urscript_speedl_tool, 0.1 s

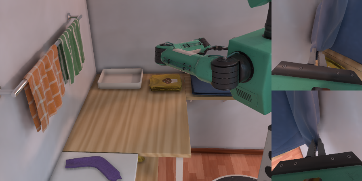R 571 857 1763, 5 77 63, 7 -63 77, 8. L 372 854 1780, 4 77 64, -7 64 -77, 7. Base. Camera 1807, -3 51 86, 100 6 0

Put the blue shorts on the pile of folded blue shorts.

speedl(in_tool([0.002, -0.090, 0.012, -0.12, 0.00, 0.00]), a=5) # right
rq_move(245) # right
speedl(in_tool([-0.004, 0.092, 0.009, 0.13, 0.02, -0.02]), a=5) # left
rq_move(242) # left
set_base([0.000, 0.000, 0.00])
